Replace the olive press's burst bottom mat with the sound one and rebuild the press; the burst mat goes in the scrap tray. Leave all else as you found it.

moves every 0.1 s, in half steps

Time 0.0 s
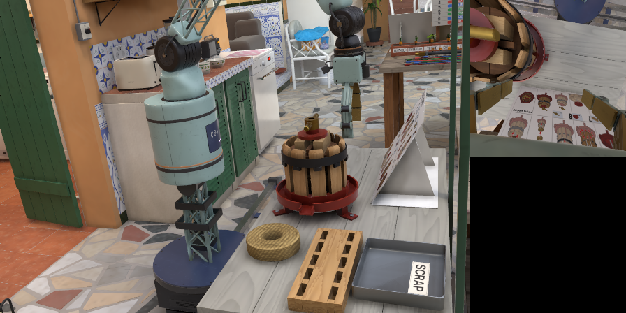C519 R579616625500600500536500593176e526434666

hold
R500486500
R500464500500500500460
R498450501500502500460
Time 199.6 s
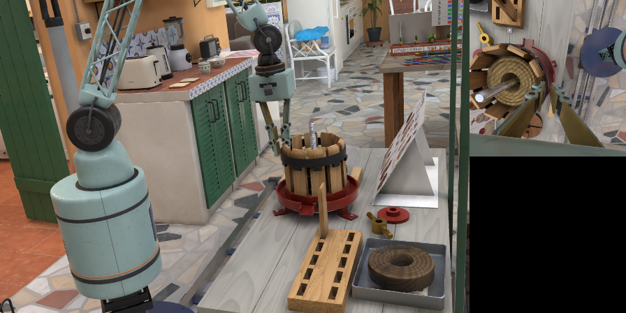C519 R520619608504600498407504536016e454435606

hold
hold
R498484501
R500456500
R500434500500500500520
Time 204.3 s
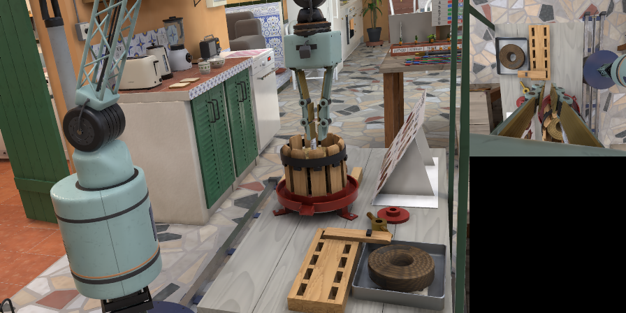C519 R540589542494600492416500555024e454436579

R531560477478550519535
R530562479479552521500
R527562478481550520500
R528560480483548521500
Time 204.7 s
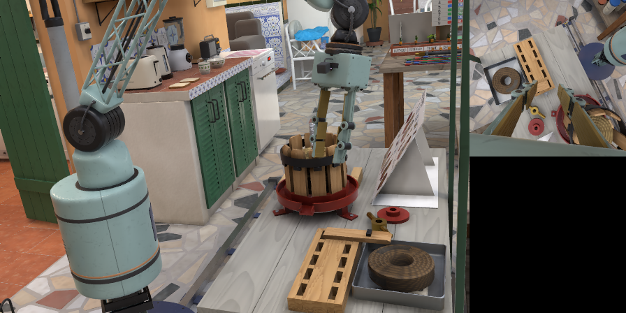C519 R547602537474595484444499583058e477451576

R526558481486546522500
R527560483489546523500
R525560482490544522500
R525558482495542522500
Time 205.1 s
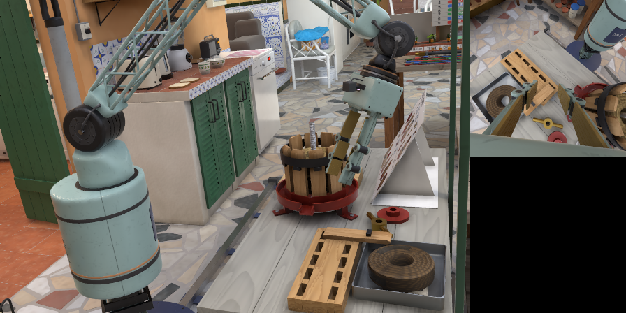C519 R553615533453588489477500597058e499473569

R523556483498544523500
R523558483499544522500
R523558483501542522500
R524556484503540521500
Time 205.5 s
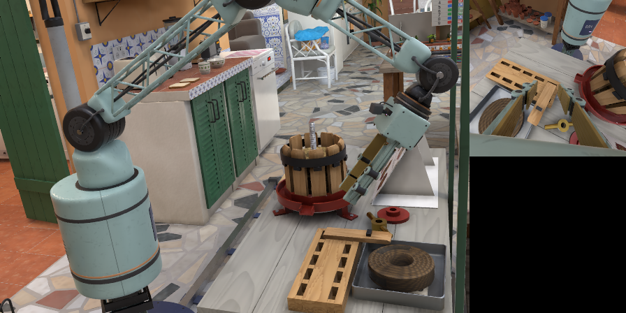C519 R558626530438578506510500599058e515499557

R521558484506540522500
R518554487507538519500
R515548489507530514500
R510532493507522510500
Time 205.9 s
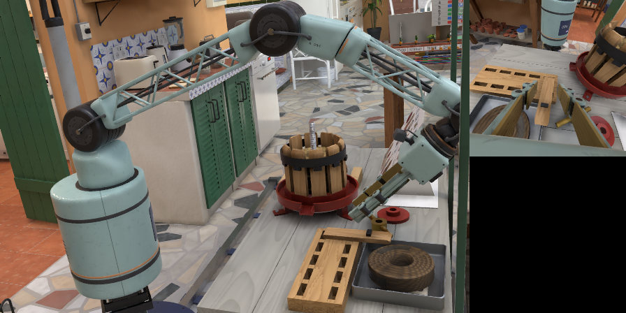C519 R563638527432569526536501593058e523525545

R505518496
hold
hold
hold
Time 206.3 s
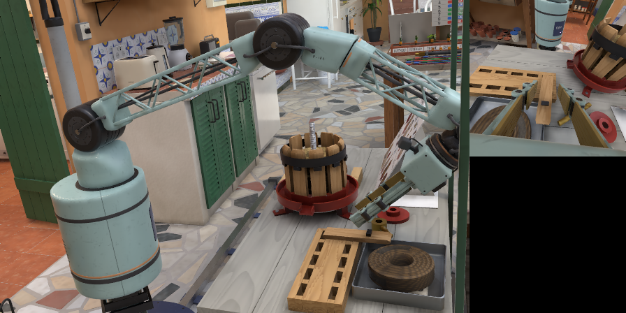C519 R563640527432567530541500591058e524530542

hold
R502518499
R502536499
R502540499498500501500
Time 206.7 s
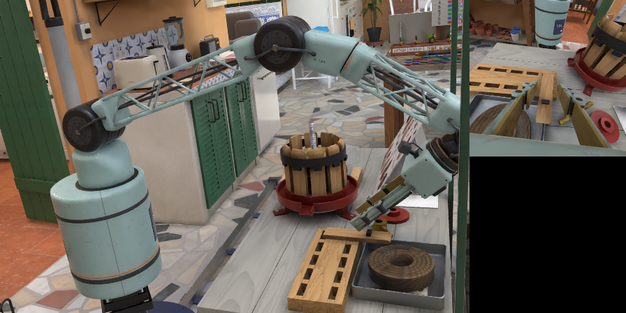C519 R563644526432567531541500591058e525532541

R501532497
R502526499
R500524500
R500520500
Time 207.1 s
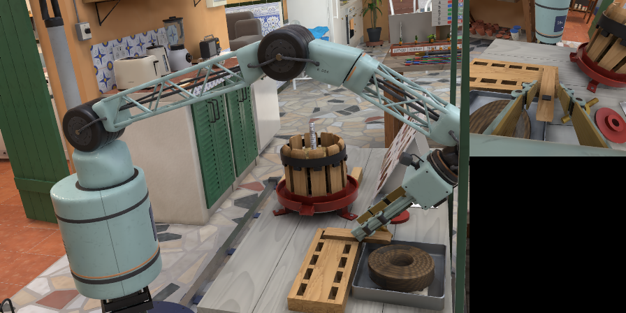C519 R564650526432567530541500591058e526537541

R500518500
R500510500
hold
R500500500499500498471
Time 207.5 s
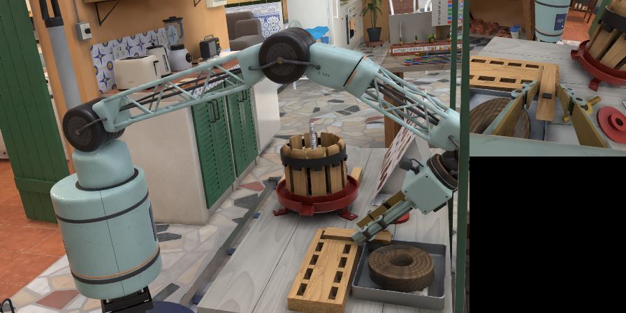C519 R564652526432567530541500591058e526538541

hold
hold
hold
hold
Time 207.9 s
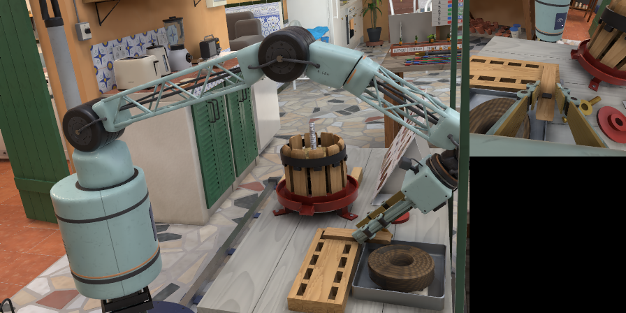C519 R564652526432567530541500591041e526537541

hold
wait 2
R500480500
R500458500
R498444501497500493500
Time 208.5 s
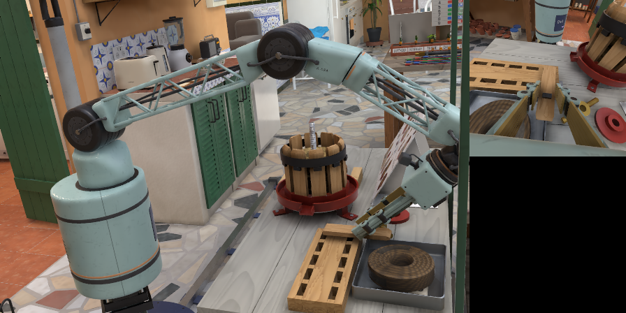C519 R563648526432567530541500591041e525534541

R496442502494498487500
R493448503492498479500
R493460503489500472500
R491466504486500469500
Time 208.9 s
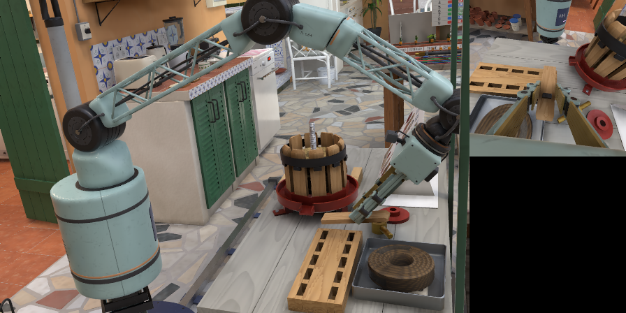C519 R562638527442578525540500592041e517511545

R491470504485498467500
R491474504485498467500
R491476504485500467500
R492476506487500467500
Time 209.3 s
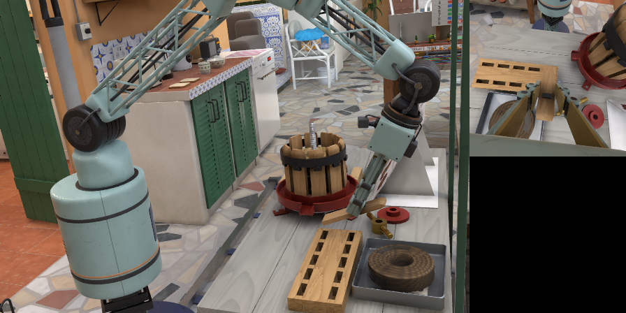C519 R560633528462591516539500592041e504486551

R490478507487498467500
R489482505485498467500
R489484505485500467500
R489484505487500468500
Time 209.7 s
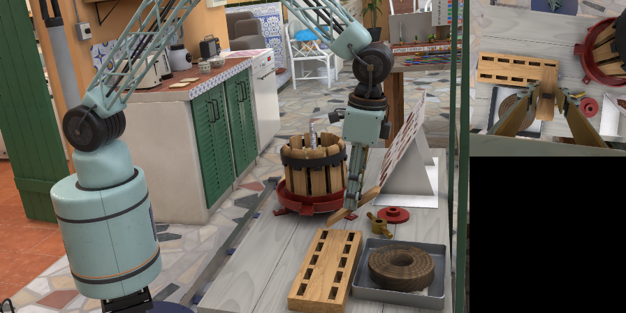C519 R557629529486599505539501592041e488466558

R489484505487498468500
R491488504487498468500
R489488505487500468500
R489490505487500468500
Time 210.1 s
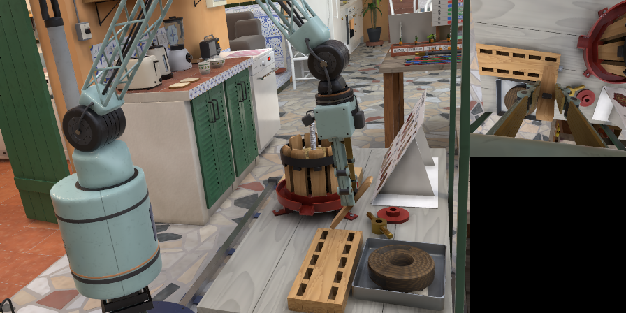C519 R555627530511599495538500593041e475453563

R489492505486498469500
R491496504486498471500
R492496506488500470500
R490498502489500472500
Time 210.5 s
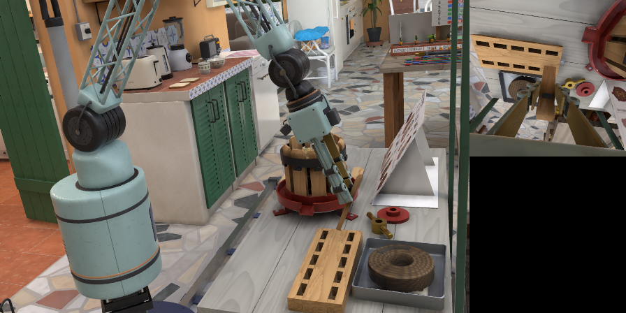C519 R553626531535593486537500593041e467446567

R490500502489498472500
R492504506489498472500
R490510507489500472500
R491516504490500474500
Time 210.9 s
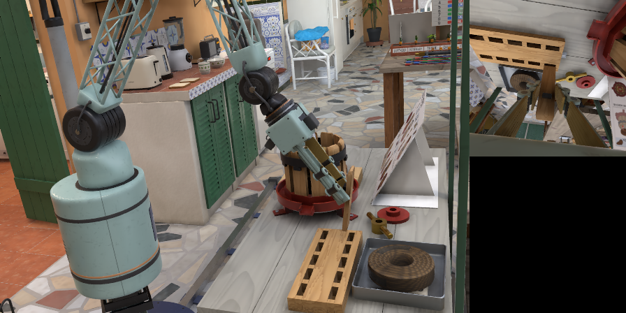C519 R550626532554581478537500593041e467447566

R495522503492500479500
R498522501494498487500
R500514500
R500504500500500500500
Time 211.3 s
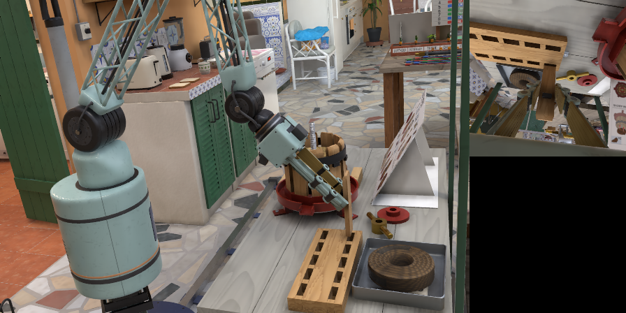C519 R549630533563574476536500593041e474452563

hold
hold
hold
hold
R500504500
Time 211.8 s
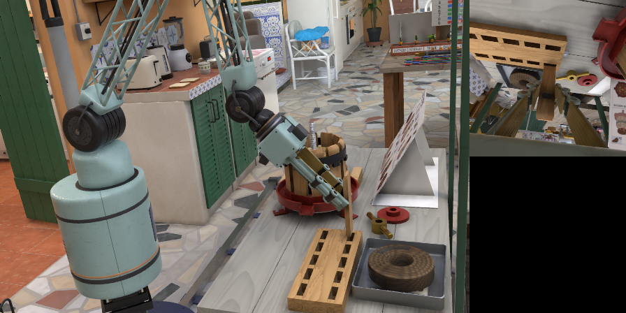C519 R550630533562574476536500593041e474452563

R502508499
R504510498
R502510499
R500512500
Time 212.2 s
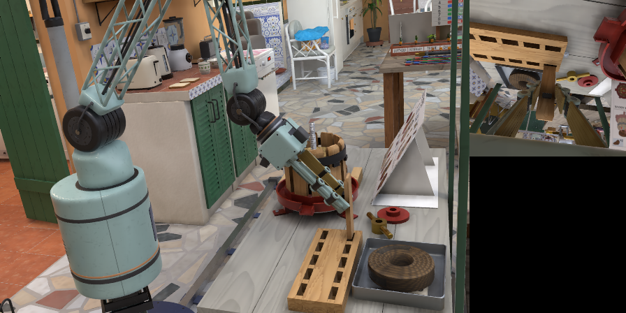C519 R550632532562574476536500593041e476454562

R498512501
R498512501
R500510500
R500510500
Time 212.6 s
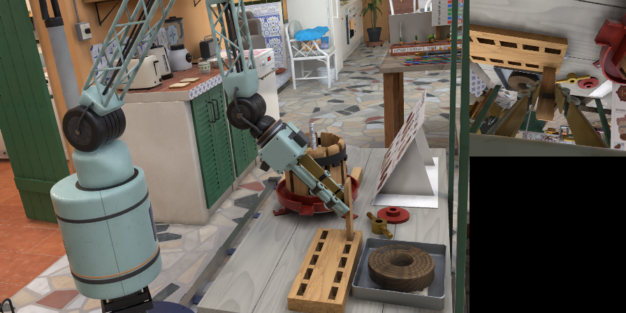C519 R550635533562574476536500593041e478456561

R500510500
R500510500
R500512500
R500512500
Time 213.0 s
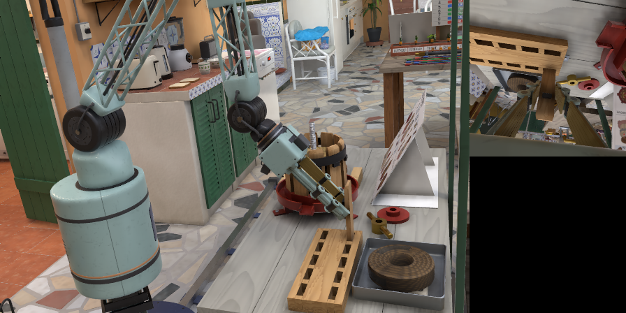C519 R550637533562574476536500593041e480458561

R500510500
R500508500
R500510500
hold
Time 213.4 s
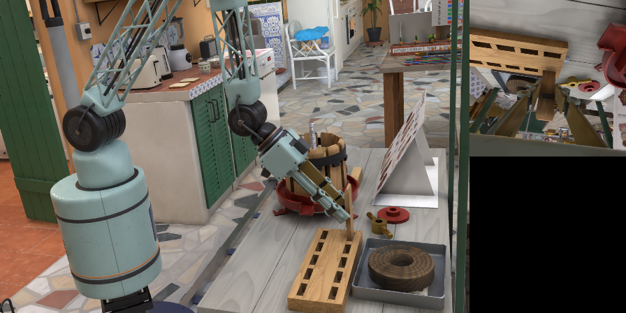C519 R550640532563574475536500593041e482460560

hold
R500500500
hold
hold
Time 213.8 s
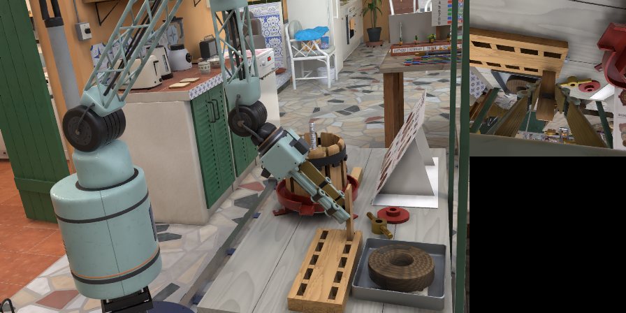C519 R550639532562574476536500593041e482460560

hold
hold
hold
R500500500501500502521
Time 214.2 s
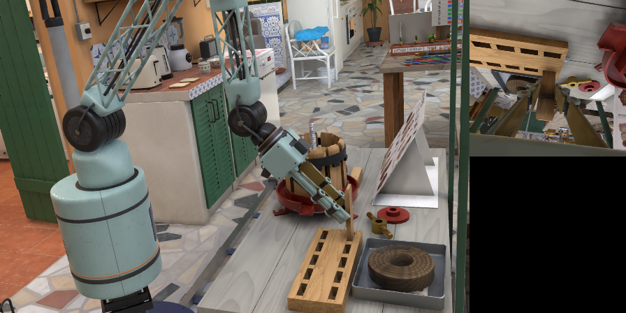C519 R550640533562574476536500593041e482460560

hold
hold
hold
hold
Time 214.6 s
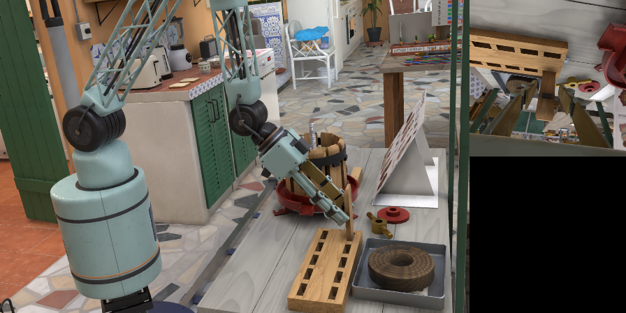C519 R550640533562575476536500593062e482459560

hold
R493486503
R477462508500502500500
R470442512501502506500
